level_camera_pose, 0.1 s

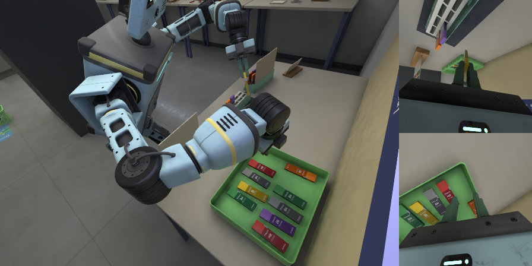R 168 486 374, 21 95 24, 75 -31 58, 35. L 136 392 686, 11 78 -61, 97 -23 -12, 8. Base. Camera 582, -10 72 69, 99 13 0
R542622343521595524575469558035 L534598422511578439597477488008 B500500500

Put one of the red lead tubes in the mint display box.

R539625339507599509570489571035 L527598432513584447591469472006
